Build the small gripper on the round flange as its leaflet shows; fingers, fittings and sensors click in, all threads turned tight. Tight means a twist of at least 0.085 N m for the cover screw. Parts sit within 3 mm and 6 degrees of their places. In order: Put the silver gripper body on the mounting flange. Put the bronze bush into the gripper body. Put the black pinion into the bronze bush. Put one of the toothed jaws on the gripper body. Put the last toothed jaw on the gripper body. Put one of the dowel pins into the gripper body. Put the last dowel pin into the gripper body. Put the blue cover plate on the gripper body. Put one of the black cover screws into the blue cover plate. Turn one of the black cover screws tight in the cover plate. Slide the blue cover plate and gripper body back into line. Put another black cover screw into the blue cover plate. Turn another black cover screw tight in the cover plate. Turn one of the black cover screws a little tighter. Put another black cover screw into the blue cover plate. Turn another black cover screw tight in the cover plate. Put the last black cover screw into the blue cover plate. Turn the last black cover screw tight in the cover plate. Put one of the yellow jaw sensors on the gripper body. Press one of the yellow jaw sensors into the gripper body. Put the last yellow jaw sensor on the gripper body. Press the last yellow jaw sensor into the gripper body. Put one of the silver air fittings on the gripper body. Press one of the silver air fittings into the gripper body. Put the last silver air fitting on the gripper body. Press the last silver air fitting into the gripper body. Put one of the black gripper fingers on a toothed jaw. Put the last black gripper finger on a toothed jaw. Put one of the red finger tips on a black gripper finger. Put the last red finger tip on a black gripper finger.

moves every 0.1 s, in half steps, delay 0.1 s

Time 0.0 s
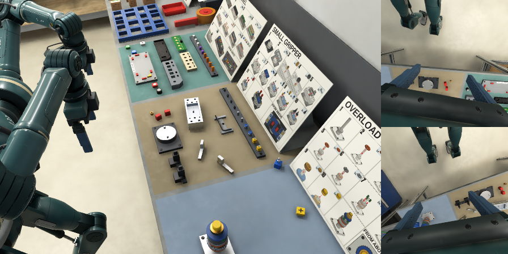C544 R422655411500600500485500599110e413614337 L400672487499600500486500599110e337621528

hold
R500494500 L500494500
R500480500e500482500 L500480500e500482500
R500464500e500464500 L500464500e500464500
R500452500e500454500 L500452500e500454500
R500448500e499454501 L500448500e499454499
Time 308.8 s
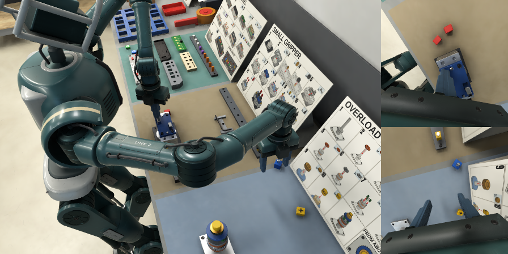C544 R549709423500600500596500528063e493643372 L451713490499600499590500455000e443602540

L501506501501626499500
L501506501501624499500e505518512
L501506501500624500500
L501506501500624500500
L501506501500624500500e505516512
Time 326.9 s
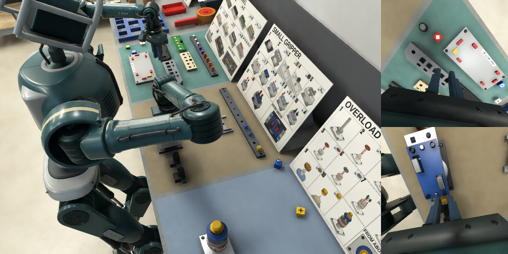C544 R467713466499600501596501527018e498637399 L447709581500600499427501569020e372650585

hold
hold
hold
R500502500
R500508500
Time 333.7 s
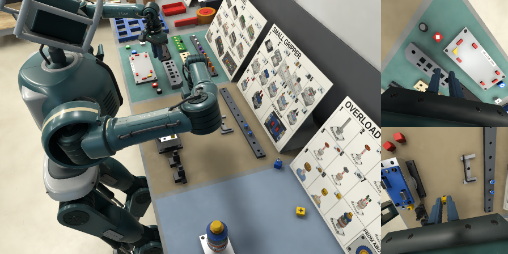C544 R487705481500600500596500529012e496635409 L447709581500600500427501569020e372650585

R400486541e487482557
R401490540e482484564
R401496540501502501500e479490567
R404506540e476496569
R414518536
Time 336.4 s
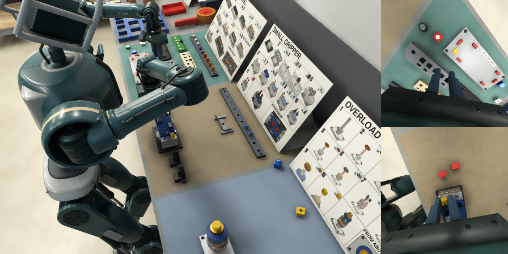C544 R451715496500600501596500528018e489637434 L447709581500600499427501569020e372650585

R501472499499500501500
R499478499
R500492500
hold
R500500500500502500482
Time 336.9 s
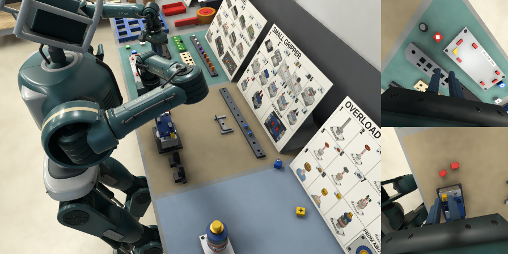C544 R450711495499600500596501528018e489636433 L447709581500600500427501569020e372650585

hold
R500500500500500500500
hold
hold
R500504500
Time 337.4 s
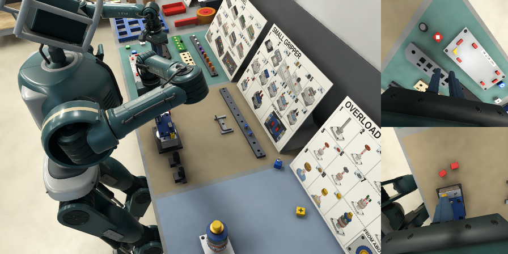C544 R451711495499600500596501527000e489636433 L447709581500600499427501569020e372650585

R500510500
hold
hold
hold
R500516497
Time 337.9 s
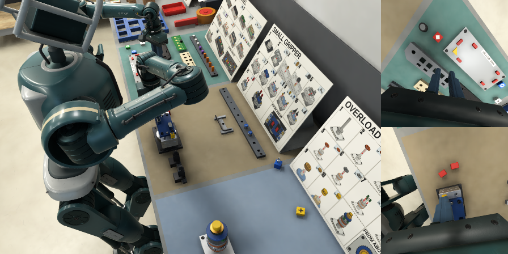C544 R451711496499600500596501527000e489636433 L447709581500600500427501569020e372650585

R502526496
R502526493
R502522493
R503512492
R503502495
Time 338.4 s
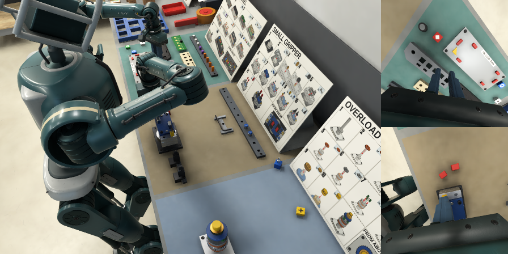C544 R450712496499600501596501527000e490636433 L447710581500600499427501569020e372650585

R502502496
hold
hold
R511484498
R527466497
R560468495
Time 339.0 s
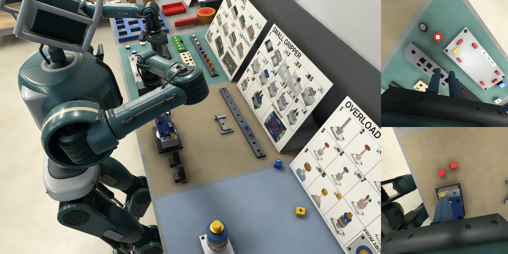C544 R453708495499600500596501527000e490635431 L447709581500600499427501569020e372650585

R587488492500500500528
R603504489
R605510489
R603512489
R603516489
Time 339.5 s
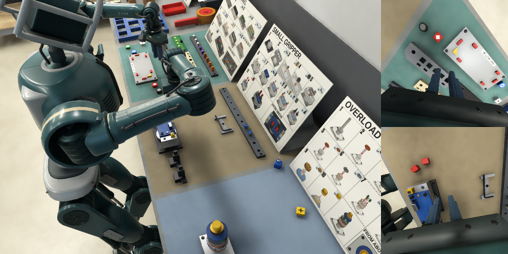C544 R479708493499600500596501527028e495637420 L447709581500600500427501569020e372650585

R603520489
R603520489
R601518490
R601520490500498497500
R602520492
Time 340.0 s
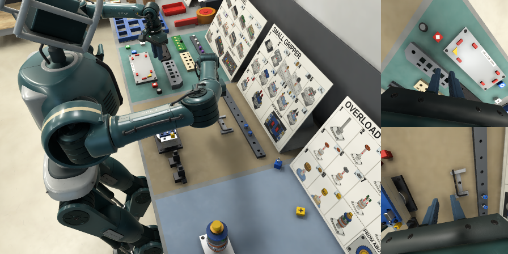C544 R506713491499600500596501528028e496643417 L447709581500600500427501569020e372650585

R602522492
R601522490500500500500
R594522491
R574520493
R550518496
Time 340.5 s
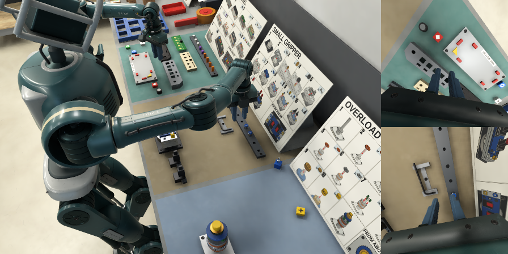C544 R531719488499600500596501528028e495651423 L447709581500600500427501569020e372650585

R526512499
hold
R500500503
hold
R500502500
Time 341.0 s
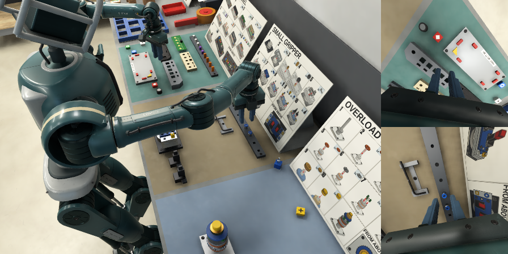C544 R534721488499600500596501528028e494652425 L447709581500600500427501569020e372650585

R499516501
R499530501
R500536503
R501530501
R500518500
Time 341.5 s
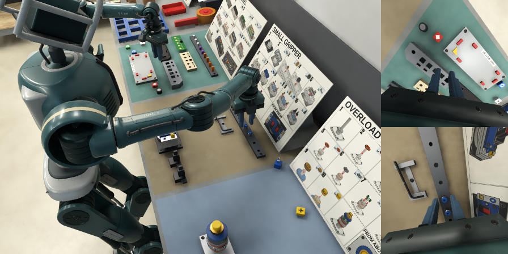C544 R534726489499600501596501528028e493655427 L447709581500600500427501569020e372650585

R500508500
R500502500
hold
R500500500501500499472
hold
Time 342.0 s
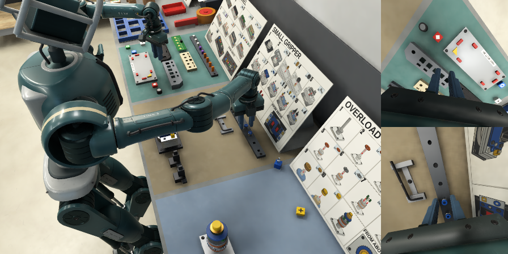C544 R534728489500600501596500528022e493657427 L447709581500600499427501569020e372650585

R500498500500500500500
hold
R500500500
hold
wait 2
R497476500
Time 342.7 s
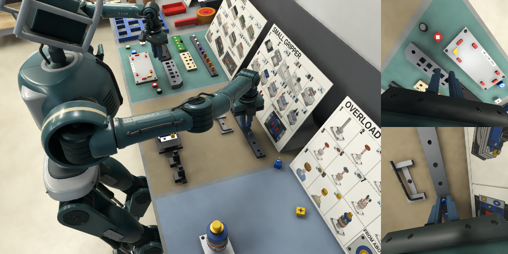C544 R534728488500600501596500528013e493656427 L447709581500600500427501569020e372650585

R490450501
R467432505
R440434508
R416448511e509452468
R402466513e504458475
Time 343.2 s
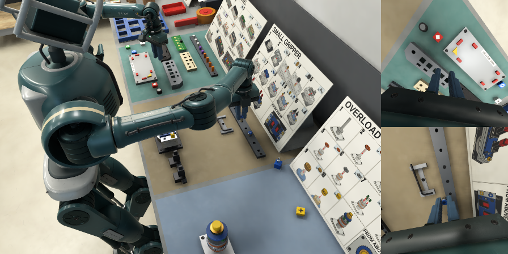C544 R525715490500600501596499528013e496646420 L447709581500600499427501569020e372650585

R394480514e501466486
R394484514
R393486515
R391486516
R393486515
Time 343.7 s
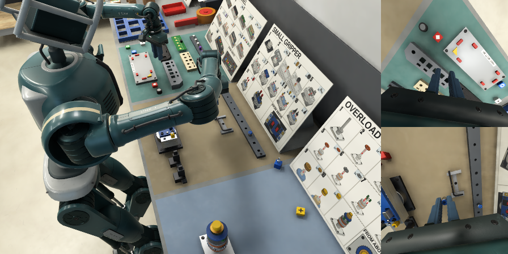C544 R497709493500600501596500528013e495638419 L447709581500600499427501569020e372650585

R394484514
R394484514
R396486515
R396494515
R403502514
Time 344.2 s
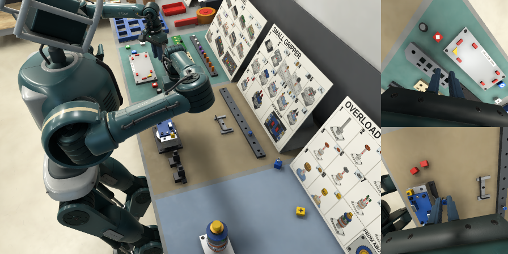C544 R469705496500600500596500528013e492634427 L447709581500600500427501569020e372650585

R437520508
R473534503
R494528500
R499512501
hold
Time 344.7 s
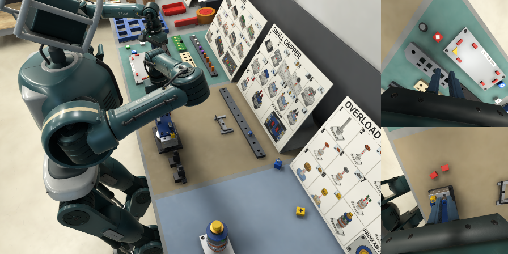C544 R458711498499600500596501528013e490636432 L447709581500600500427501569020e372650585

hold
R501502501
R501506501
R501510501
R501514501
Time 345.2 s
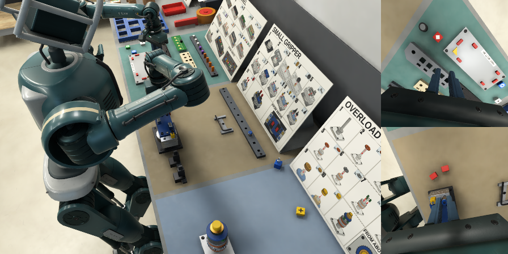C544 R458712498499600500596500528013e490637432 L447709581500600500427501569020e372650585

R500516500
R500516500
hold
hold
hold
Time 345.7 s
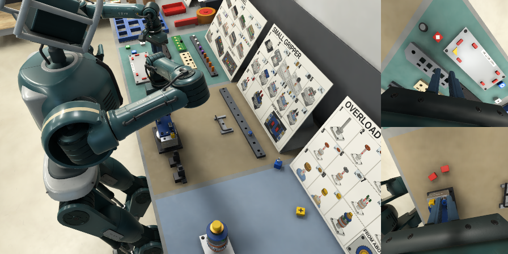C544 R458714498499600500596501528013e490638432 L447709581500600500427501569020e372650585

R500504500500500500510
R500504500500500500507
hold
hold
R500496500
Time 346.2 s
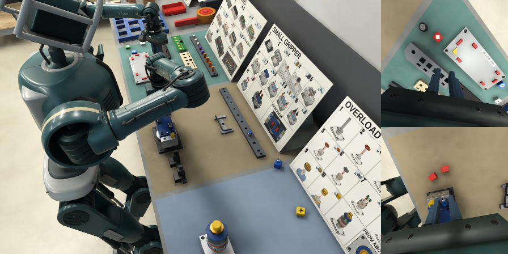C544 R458715498499600500596501528020e490639433 L447709581500600499427501569020e372650585

R501486499
R501476499
R500482497
hold
hold
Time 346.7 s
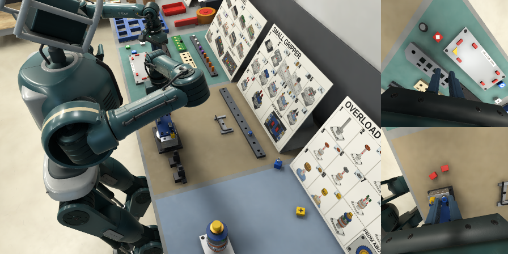C544 R458712498499600500596500528020e490637432 L447709581500600500427501569020e372650585

R500500503500500500480
hold
R500500500
hold
hold
